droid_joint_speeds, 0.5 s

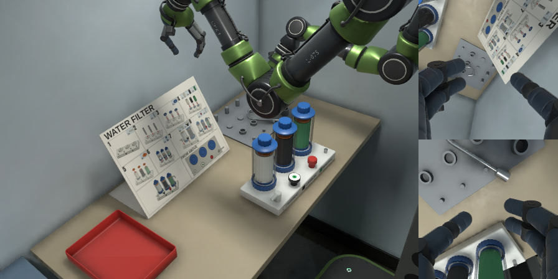R joints -3 7 95 33 -81 120, 537 -139 971, 0 -2 -100, -45 -89 2, 36, tips 0 -27 145, 12 26 147, -12 26 147. L joints 3 30 113 -5 -106 -156, 611 227 1258, 4 -21 -98, 90 43 -6, 49, tips 0 34 146, 12 -33 146, -12 -32 147. Torso joints 789. Base. Camera -215 980 1774, 57 -56 -60, -73 -68 -6

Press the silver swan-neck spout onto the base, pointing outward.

[0.13, 0.28, -0.79, 0.05, -0.50, -1.46, 0.72, 0.000, 0.000, 0.000, 0.000, 0.000, 0.000, 0.000, 0.000, 0.000, 0.00, 0.00, 0.00, 0.00, 0.00, 0.00, 0.61, 0.000, 0.000, 0.000, 0.000, 0.000, 0.000, 0.000, 0.000, 0.000, 0.000, 0.000, 0.000, 0.000]
